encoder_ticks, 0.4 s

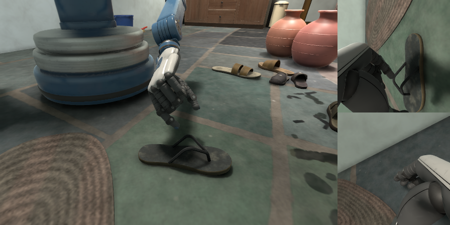R joints -37 21 0 107 -30 -32 148, 453 -427 198, 77 32 -55, 17 -93 -32, 136, tips 21 -16 175, 30 149 177, 6 149 178, -18 150 173, -40 147 146. L joints 6 22 -38 83 0 -29 -36, 672 168 119, 58 37 -72, -40 91 14, 54, tips 21 -15 177, 21 -118 178, 9 -62 106, -14 -57 94, -30 -55 84. Torso joints 12. Camera 1064 -73 398, -77 37 -52, 43 90 -1
1632,2290,2043,3268,1704,1689,3726,136,21,-16,175,30,149,177,6,149,178,-18,150,173,-40,147,146,2117,2295,1611,2990,2046,1720,1636,54,21,-15,177,21,-118,178,9,-62,106,-14,-57,94,-30,-55,84,12

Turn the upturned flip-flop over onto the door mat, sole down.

1631,2290,2044,3268,1704,1690,3727,136,21,-15,175,30,148,177,6,149,178,-18,150,173,-40,147,146,2103,2135,1750,2916,1878,1694,1773,54,22,-15,177,22,-119,178,9,-62,106,-15,-57,94,-30,-55,84,12
